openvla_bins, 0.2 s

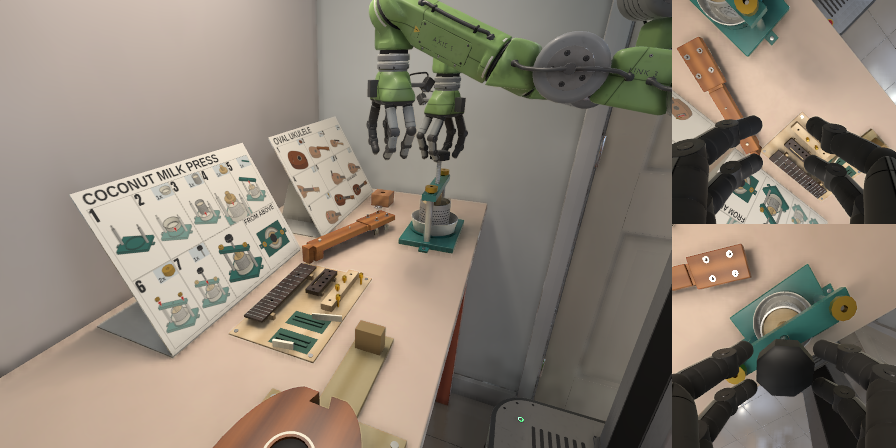R 260 -177 942, 1 92 40, 83 -23 50, 49, tips 19 -33 146, 18 32 146, -18 33 146, -18 -32 146. L 110 -153 773, 1 92 40, 32 37 -87, 36, tips 19 26 147, 18 -26 147, -18 -26 146, -18 26 146. Base. Camera 440, -1 -92 -40

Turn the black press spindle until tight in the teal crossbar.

128 128 128 127 50 94 66 127 136 128 128 120 128 128 120 128 128 136 128 128 128 128 128 128 128 74 128 128 128 128 128 128 128 128 128 128 128 128 128 128 128
